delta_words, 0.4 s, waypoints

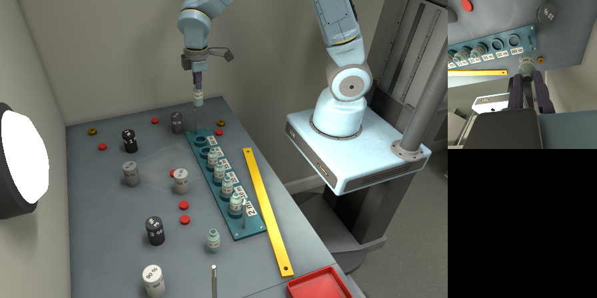R -75 517 894, -1 100 1, -35 -1 94, 17. Camera 736, 0 65 76, 100 0 0

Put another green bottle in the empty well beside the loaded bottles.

R right 21 down 39 near 77 tipaway 0 close 5
